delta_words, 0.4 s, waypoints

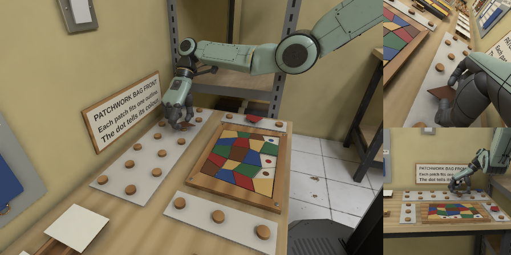R -47 374 620, 5 100 -6, -52 -2 -85, 20, tips 23 29 129, 23 82 131, 8 53 81, -14 49 73. Base. Camera 384, -2 53 85, 100 4 0

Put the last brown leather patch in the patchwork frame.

R up 6 tipaway 0 close 15t500508497i501492497m500500496r500502496 B500500500
